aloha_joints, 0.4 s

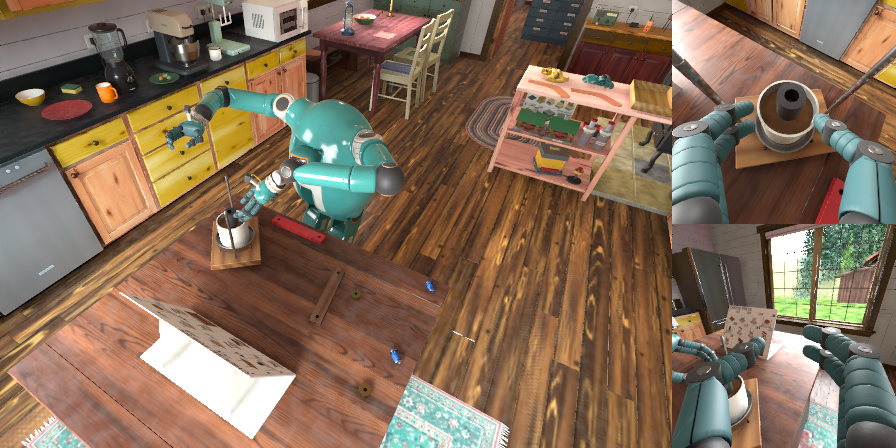R joints 54 81 -33 120 54 -13 128, 537 -163 1248, 73 68 2, 68 -73 3, 40, tips 0 -29 146, 12 28 147, -12 28 147. L joints 99 77 -82 122 -99 39 -56, 491 98 1100, 52 -52 -68, -69 -72 3, 63, tips 0 41 145, 12 -40 146, -12 -39 147. Torso joints 488. Base. Camera 944 973 1898, -53 -51 -67, -71 70 3
[1.728, 1.340, -1.431, 2.133, -1.734, 0.684, -0.972, 0.50, 0.000, 0.041, 0.145, 0.012, -0.040, 0.146, -0.012, -0.039, 0.147, 0.937, 1.413, -0.570, 2.096, 0.940, -0.225, 2.240, 0.31, 0.000, -0.029, 0.146, 0.012, 0.028, 0.147, -0.012, 0.028, 0.147, 0.488, 0.000, 0.000, 0.000]

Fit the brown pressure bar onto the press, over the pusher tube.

[1.720, 1.512, -1.421, 2.103, -1.434, 0.885, -1.000, 0.50, 0.000, 0.041, 0.145, 0.012, -0.039, 0.146, -0.012, -0.040, 0.147, 0.937, 1.413, -0.569, 2.097, 0.940, -0.226, 2.241, 0.32, 0.000, -0.029, 0.146, 0.012, 0.028, 0.147, -0.012, 0.028, 0.147, 0.488, 0.000, 0.000, 0.000]
